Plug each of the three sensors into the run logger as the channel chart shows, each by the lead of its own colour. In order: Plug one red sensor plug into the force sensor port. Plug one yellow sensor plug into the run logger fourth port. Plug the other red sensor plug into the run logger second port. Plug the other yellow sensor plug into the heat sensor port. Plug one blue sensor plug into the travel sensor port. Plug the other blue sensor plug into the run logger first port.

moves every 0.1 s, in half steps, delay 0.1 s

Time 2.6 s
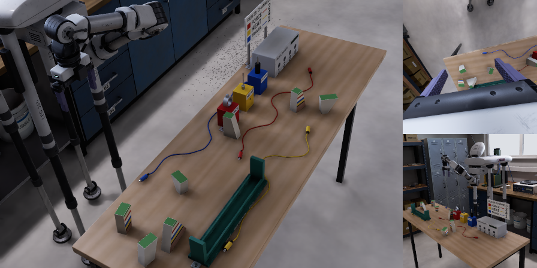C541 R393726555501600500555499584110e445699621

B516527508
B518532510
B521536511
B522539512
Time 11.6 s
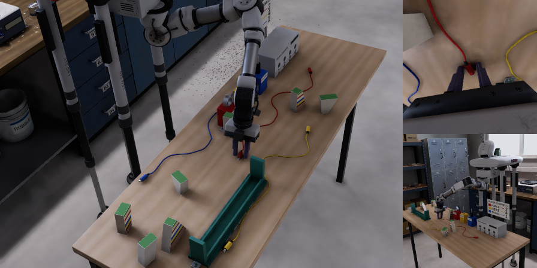C541 R510820581492598484591501458028e524720670

hold
hold
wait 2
R502494500
R502484500
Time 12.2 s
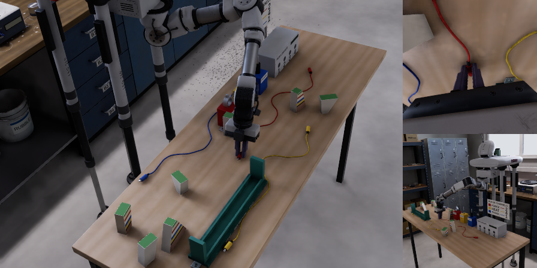C541 R510820581492598484591501458012e524720670

R506466499
R508454501
R508458503
R504474502
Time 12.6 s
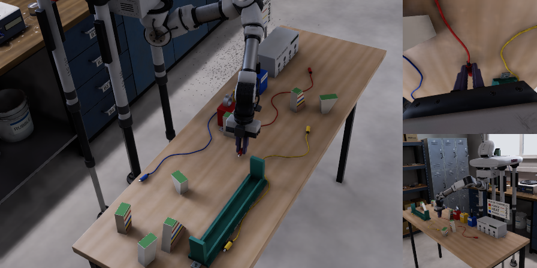C541 R511813581492598484591500458012e523716672

R502488500
hold
hold
hold
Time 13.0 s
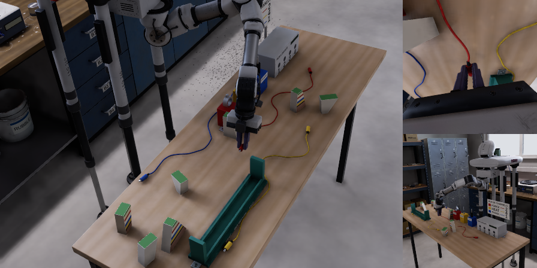C541 R511811581492598484591501458012e523716673

R498500502500504498500
R498498504500510498500
R497492512502526498500
R496486520504542496500
R502486528504558496500
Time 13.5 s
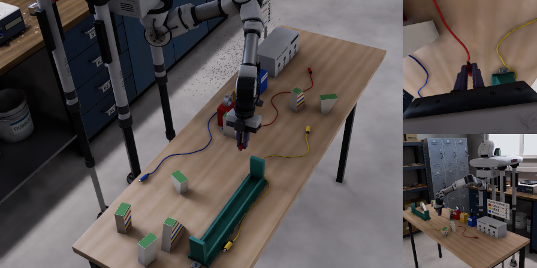C541 R511810583492599486585500447012e523716674

R513486533504568496500e517538533
R523490536504574496500e519548536
R529492538504576498500
R531494537504578498500
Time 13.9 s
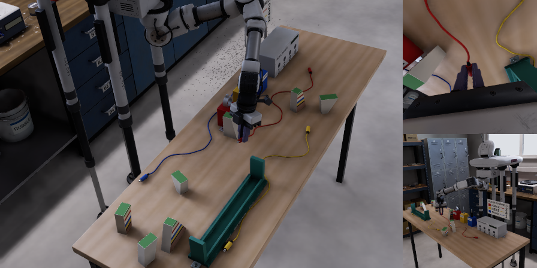C541 R514807590490599493550499413012e526723681

R531496537502578500500
R532502541502576502500
R528506542502576504500
R522508542502574504500
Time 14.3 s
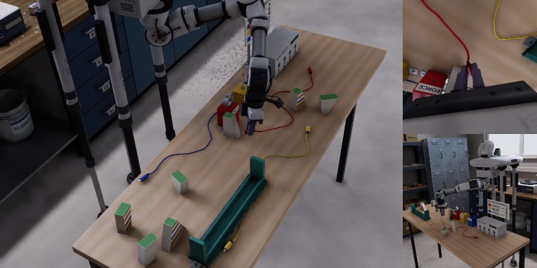C541 R520807598487599502497501400012e528727685

R516508545501570506500
R502510550501556506500
R487512553500540504500
R472514551500522502500
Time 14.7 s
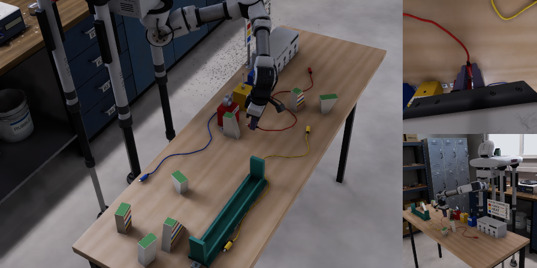C541 R522809608485599508454501411012e528729692

R468512545
R475508532
R484504520
R493502507
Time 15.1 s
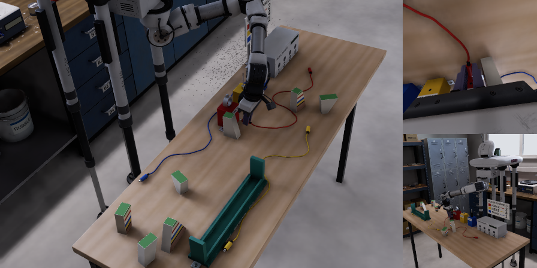C541 R517811616485598509449500414012e527729698

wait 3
R500500500
hold
hold
R498500504500502500500
R495500507
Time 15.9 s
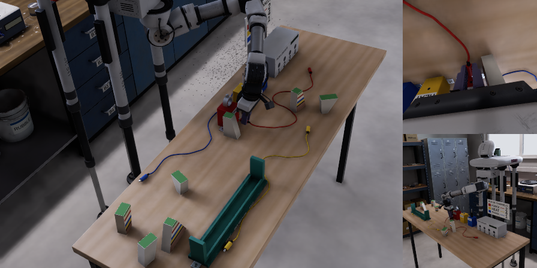C541 R516811616485598509449500414012e527729698

R493500511
R493500511
R493498513500500502500
R491498511
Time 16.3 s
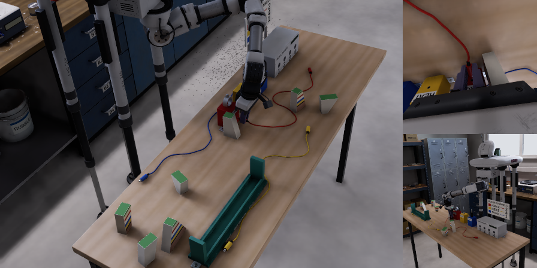C541 R515811618485598509448500415012e527728700

R489500509
R489500507
R489500509
R487500509
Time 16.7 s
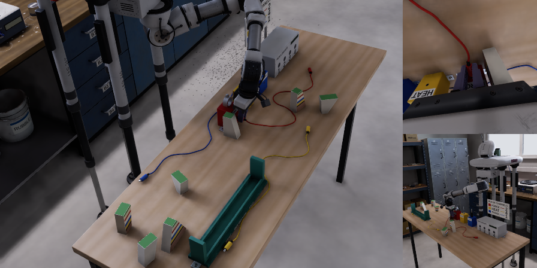C541 R513811620485598509448500415012e526728702

R481500512
R477502514
R472502519
R468502521
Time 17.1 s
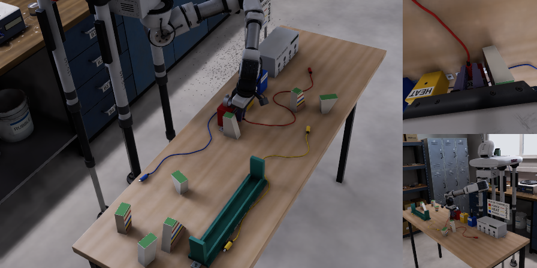C541 R511811621486599508448500414012e526727703

hold
hold
R481502512
R489502507
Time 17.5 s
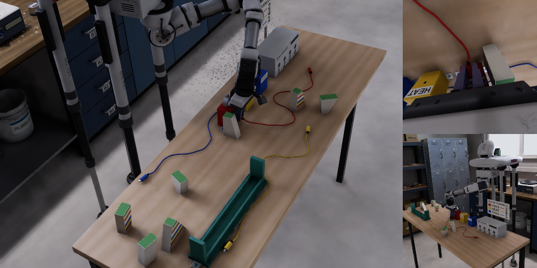C541 R511811621487599507448499414012e526726704

R494500503
R500500500
R502500500
hold
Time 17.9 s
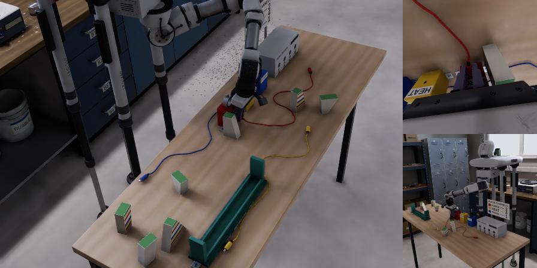C541 R511811621485598509448500415012e526727702

hold
R500500500500500500510
hold
R502494500500504498500
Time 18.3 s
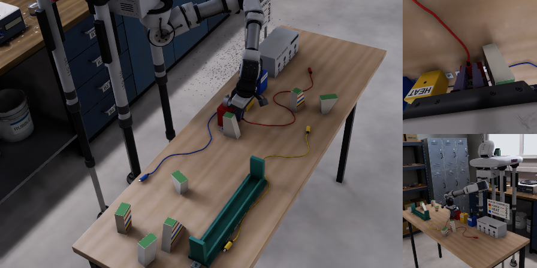C541 R511811621484598509448500415022e526727702

R506488497500508498500
R517472492498518498500
R535460489498528498514
R561460485496540498500
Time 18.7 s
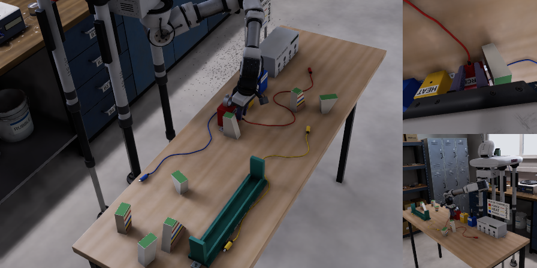C541 R515806620487599510438500421036e526725702

R585470483498550498500
R605484481498554498500
R615496480498554498500
R617502480500554498500
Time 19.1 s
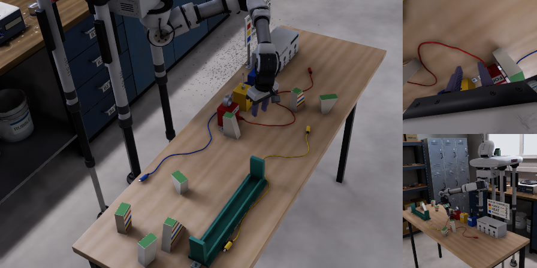C541 R535801616491599512414499449036e527728697

R617504480500554496500
R619504480500554496500
R617504482500554498500
R609510482502556498500
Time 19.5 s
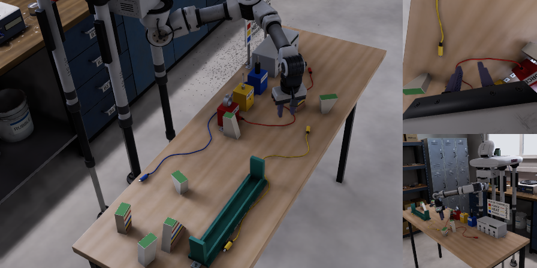C541 R559802612497599514401499485036e529732687

R595518484504554498500
R567528488504546498500
R539534493502538498500
R518530498502526498500
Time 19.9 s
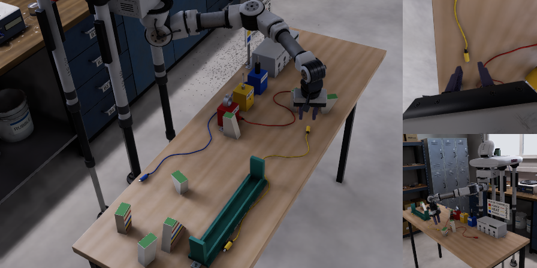C541 R574807610502599517402499518036e529737678

R506516499500512498500
R500506498500504500500
hold
hold
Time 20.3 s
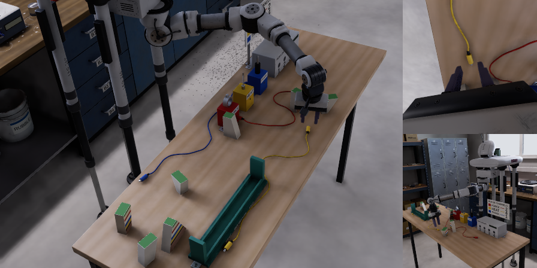C541 R574809609504598517403499524036e529738678

hold
hold
R500506500500500498494
R500514502
R498530502
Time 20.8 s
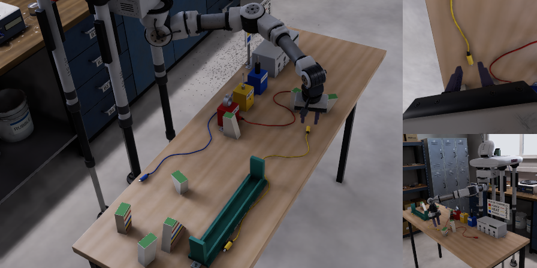C541 R574810609504598517403500524036e529738678

R498544502500498500500
R500546500
R500536500
R500522500
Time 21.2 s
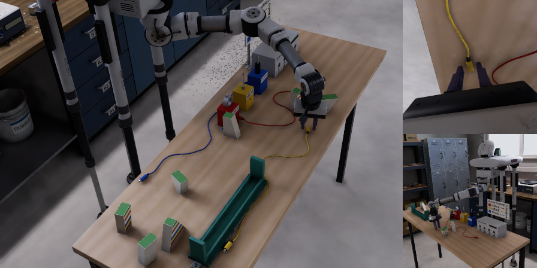C541 R574819610504598517403500523030e530743678

R500512500
hold
hold
R500500500500500500470
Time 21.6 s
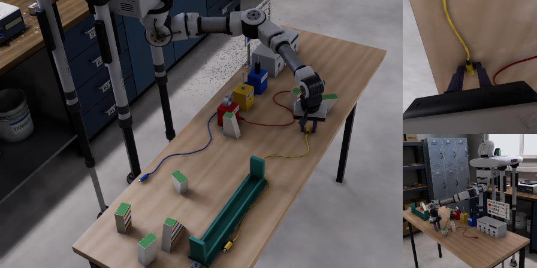C541 R574820610504598517403500523030e530744677

hold
hold
hold
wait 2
R500498500
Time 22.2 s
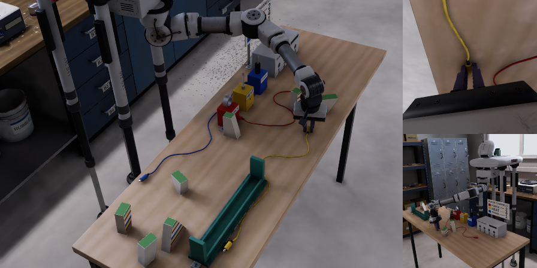C541 R574820610504598517403500523012e530744677

R500492500
R500480498
R501462494
R501448492
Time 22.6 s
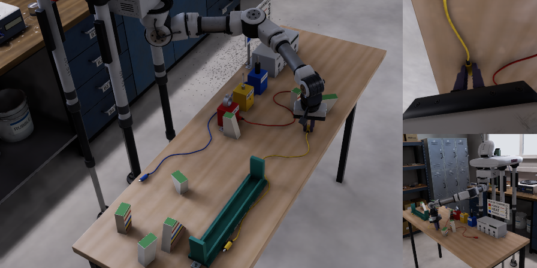C541 R574818610504598517403500523012e529742677

R499454494
R500468496
hold
hold
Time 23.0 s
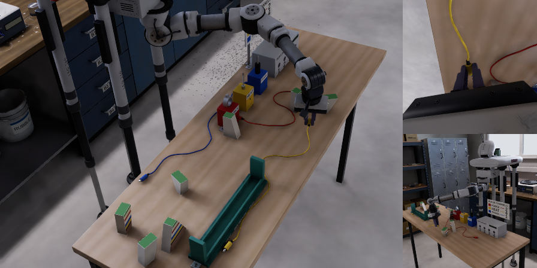C541 R574809608504598517403500523012e529738677

hold
R500500500
hold
R500496504
R503488510500498500500
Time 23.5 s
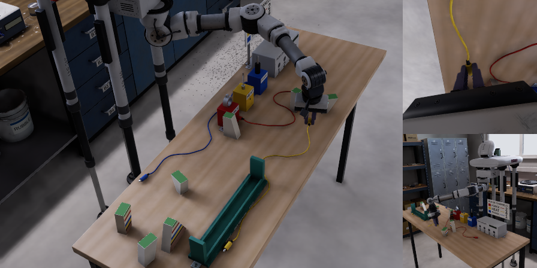C541 R574809609504598517403500523012e529738677

R506470526498492500500
R509450539498488500500
R513430557498484500500
R514418567498482500500
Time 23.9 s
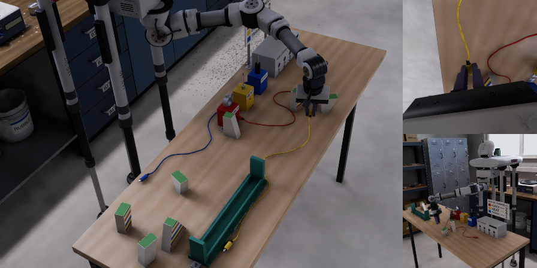C541 R576800616503599516401501516012e529733684

R516412573498480500500
R519412575498478500500
R519414577500478500500
R519416579500480500500
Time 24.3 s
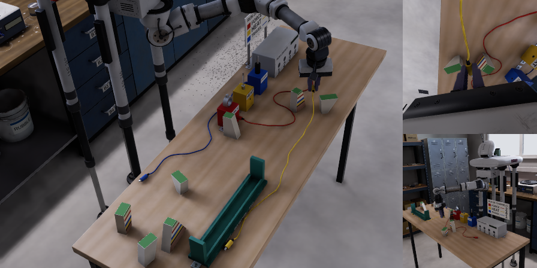C541 R580782631501599515400501501012e526723696

R521418578500480500500
R523422580498478500500
R523428584498478500500
R524434590500480500500
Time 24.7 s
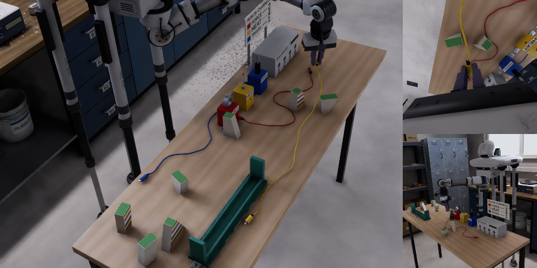C541 R584766648499599514401501485012e522716705

R525442596500480500500
R525448598500480500500
R525458602500480500500
R523470604500478500500
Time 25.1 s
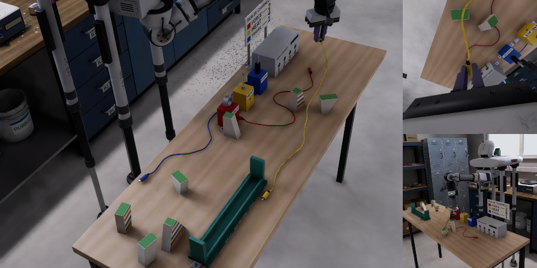C541 R589754668497599513404501471012e518712712

R518488609500478502500
R514500611500480502500
R514510613500480500500
R514512615500480500500
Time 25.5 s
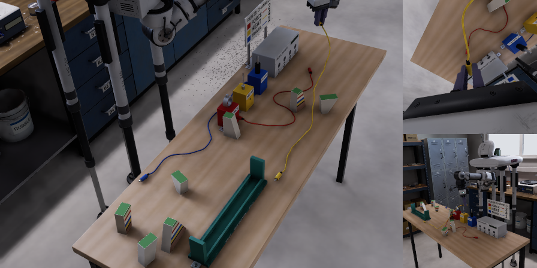C541 R592753688494599512409500459012e516712718

R512514613500478500500
R511518607500478500500
R510530591502480500500
R508542572502480500500
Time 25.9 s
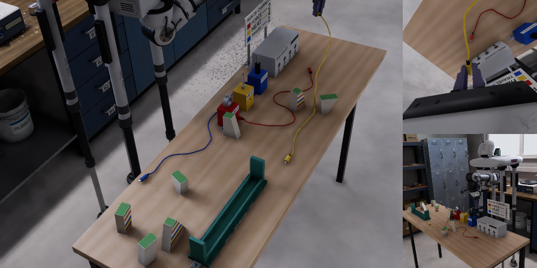C541 R595758713492599511417500444012e513715727

R506558546502480500500
R504570526500480502500
R501580514500478502500
R501582512500478500500
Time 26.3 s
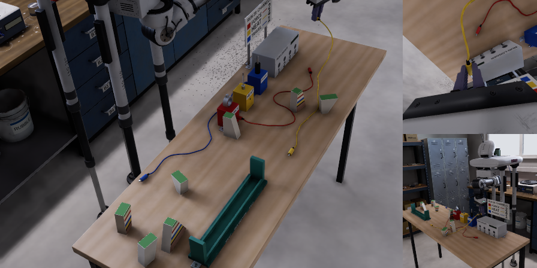C541 R595771720490599510427499432012e513722731

R501582510500480500500
R501582510500480500500
R501580508502480502500
R501578508502480502500
